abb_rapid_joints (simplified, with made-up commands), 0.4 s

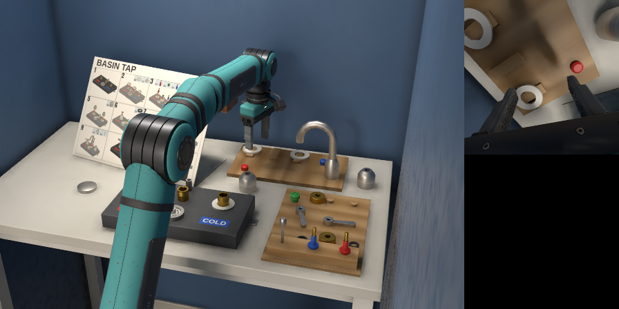R joints 5 24 72 0 84 -78, 895 -69 80, 0 0 -100, -96 29 0, 72. Camera -547 -460 837, 84 27 -47, 31 -95 0
MoveAbsJ [4.7,24.1,72.3,0.0,83.6,-77.7], v10, fine, tool0;
g_MoveTo 71.5;

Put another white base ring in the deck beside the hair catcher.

MoveAbsJ [2.7,28.8,67.7,-0.1,83.0,-84.5], v150, fine, tool0;
